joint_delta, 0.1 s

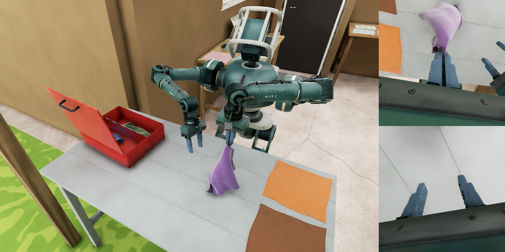R joints 105 33 -101 102 98 -69 -11, 478 -62 139, 16 24 -96, 97 -20 11, 54. L joints 125 23 -110 80 122 -91 51, 492 105 264, 0 -1 -100, -1 -100 1, 3. Torso joints 359. Base. Camera 1115 339 833, -66 -45 -60, -55 84 -2

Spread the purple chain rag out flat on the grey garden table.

R498528502565448572605499 L512490489483515497528501 B500500500
